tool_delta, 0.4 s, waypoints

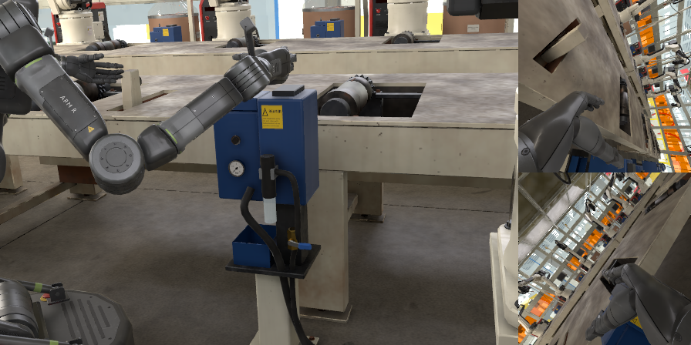R -3 140 1374, -35 -4 94, 94 -2 35, 96, tips 15 -12 123, 21 106 124, 4 106 125, -13 107 122, -28 104 102. L -481 189 1862, 97 -7 -25, -26 -44 -86, 96, tips 15 12 123, 21 -106 124, 4 -106 125, -13 -107 122, -28 -104 102. Camera 1059, -2 30 95, 100 5 0

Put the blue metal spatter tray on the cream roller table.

R455500499500500500500 L460480497
